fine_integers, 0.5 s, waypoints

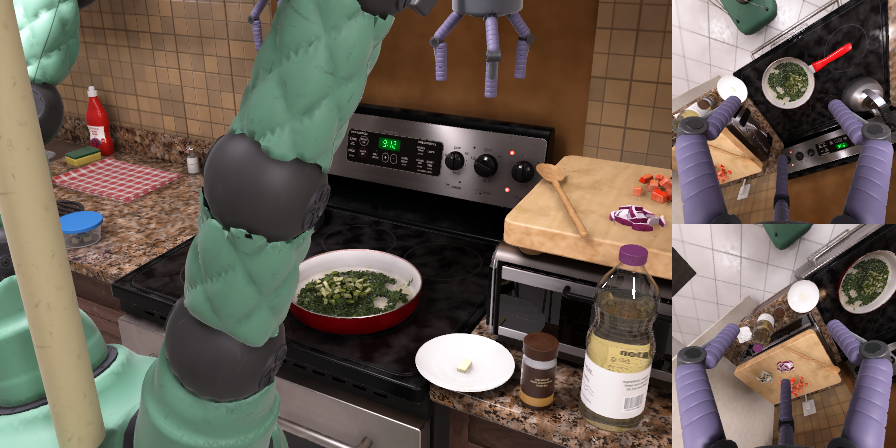R 450 -275 523, 0 0 -100, 0 100 0, 102. L 556 105 514, 0 0 -100, 0 100 0, 102. Camera -412 -611 758, 76 50 -42, 53 -84 -4
45031,-27482,52253,-3,-31405,-10,10197,55551,10477,51359,-1,-31406,-7,10200

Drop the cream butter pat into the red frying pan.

45854,-26721,48165,716,-31383,-22,6193,55525,10514,51386,-1,-31406,-7,10200
